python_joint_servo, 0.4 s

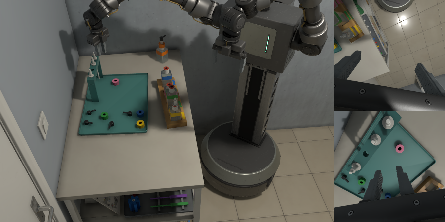R joints -42 133 8 62 -66 47 5, 485 -666 250, -1 1 -100, -100 5 1, 29. L joints 158 -5 -137 94 -27 64 -162, 457 23 411, 0 0 -100, 0 100 0, 110. Torso joints 754. Base. Camera 1530 456 1289, -58 -40 -71, -54 84 -4
right.servo_j([-0.735, 2.328, 0.142, 1.086, -1.159, 0.823, 0.087])
right.gripper.move(0.029)
left.servo_j([2.752, -0.089, -2.385, 1.640, -0.471, 1.110, -2.831])
left.gripper.move(0.110)
torso.move(0.754)
base.move(0.000, 0.000, 0.000)

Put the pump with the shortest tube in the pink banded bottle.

right.servo_j([-0.976, 2.381, 0.000, 0.716, -1.009, 1.098, -0.026])
left.servo_j([2.754, -0.087, -2.383, 1.643, -0.471, 1.110, -2.830])
